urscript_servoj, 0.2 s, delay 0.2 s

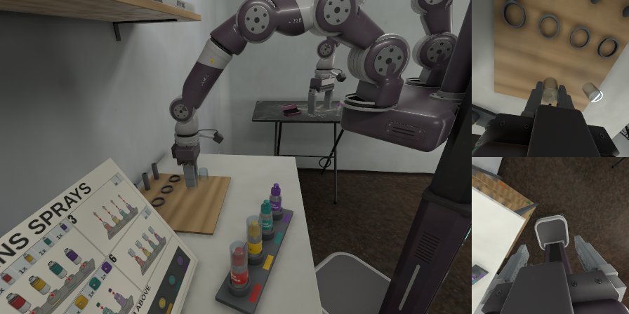R joints -29 17 27 111 0 25 29, 349 -29 1019, 0 0 -100, 0 -100 0, 94. L joints 51 51 31 61 1 36 -1, 365 562 901, 2 1 -100, 78 -63 1, 31. Torso joints 809. Base. Camera -230 824 1284, 73 -53 -44, -60 -80 -3
servoj([-0.5041, 0.3038, 0.4687, 1.9338, -0.0003, 0.4369, 0.5045]) # right
rq_move(0) # right
servoj([0.8914, 0.8892, 0.5386, 1.0665, 0.0183, 0.6290, -0.0176]) # left
rq_move(170) # left
set_torso([0.809])
set_base([0.000, 0.000, 0.0000])

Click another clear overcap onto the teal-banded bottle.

servoj([-0.5040, 0.3047, 0.4684, 1.9324, 0.0000, 0.4369, 0.5040]) # right
servoj([1.0230, 0.5679, 0.6916, 1.3864, 0.0159, 0.4873, -0.0103]) # left
rq_move(180) # left
set_base([0.000, 0.000, -0.0001])
